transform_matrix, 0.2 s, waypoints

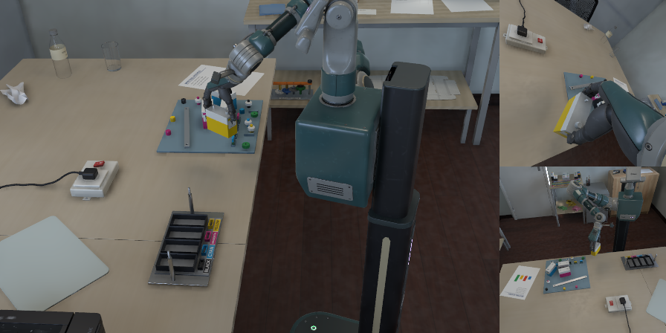R 461 -223 953, 0 0 -100, 94 -33 0, 84, tips 15 -4 125, 24 96 125, 6 96 125, -10 43 56, -22 42 51. Base. Camera -220 1079 1768, 34 -75 -57, -92 -38 -5
matrix: 0.333 0.943 -0.003 0.461 0.943 -0.333 -0.002 -0.223 -0.002 -0.002 -1.000 0.953; gripper: 0.084; thumb: 0.015 -0.004 0.125; index: 0.024 0.096 0.125; middle: 0.006 0.096 0.125; ring: -0.010 0.043 0.056; little: -0.022 0.042 0.051
base: 0.000 0.000 0.000

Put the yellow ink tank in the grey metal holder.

matrix: 0.333 0.943 -0.003 0.461 0.943 -0.333 -0.002 -0.223 -0.002 -0.002 -1.000 0.954; gripper: 0.070; thumb: 0.016 0.026 0.125; index: 0.023 0.079 0.126; middle: 0.006 0.080 0.124; ring: -0.010 0.042 0.056
base: -0.003 -0.002 0.021
